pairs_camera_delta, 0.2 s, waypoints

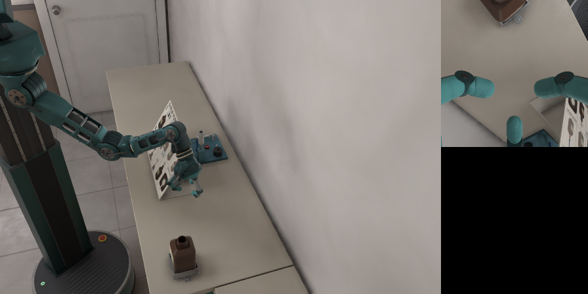R -120 159 1437, -3 75 66, -64 -52 56, 47, tips 0 -32 136, 28 16 136, -28 16 136. Base. Camera 1377, 3 -75 -66

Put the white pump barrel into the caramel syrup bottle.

position x=+1 y=+0 z=+0 grip=+1 thumb thumb_x=+0 thumb_y=+0 thumb_z=+1 index index_x=+1 index_y=+0 index_z=+0 middle middle_x=-1 middle_y=+0 middle_z=+0 | base forward=+13 left=+1 turn_left=+6.3
